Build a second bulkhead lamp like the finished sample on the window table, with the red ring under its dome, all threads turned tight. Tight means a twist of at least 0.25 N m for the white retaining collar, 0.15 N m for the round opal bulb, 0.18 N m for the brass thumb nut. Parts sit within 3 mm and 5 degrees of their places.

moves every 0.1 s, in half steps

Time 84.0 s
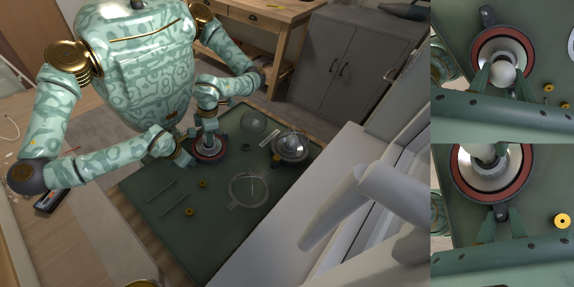C548 R480657368535587534570500429021e395606318 L496644382500600501524501403052e539613435

L500502500500474500500
L500498500500446500500
L500498500500418500500e513478501
L499498503500398500500
L498498501499390498500
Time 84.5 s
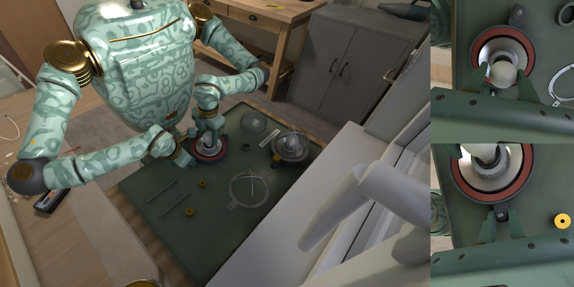C548 R480657368535587534570500429022e395606318 L496644382500600500580500441052e542608434

L500498500499390498500e514468498
L500498500500388500500
L500498500500388500500
L500500500500388500500e512468497
L500500500500390500500
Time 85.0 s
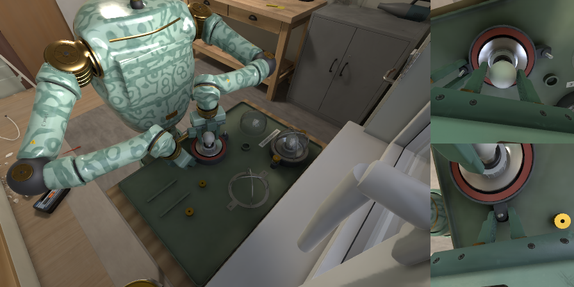C548 R480657368535587534570500429022e395606318 L496644382500600500591500543052e546598433

L501498502500390500500
L500498500500390500500e507468497
L498498501500390500500
L498498501500388500500
L500500500500388500500e505468498
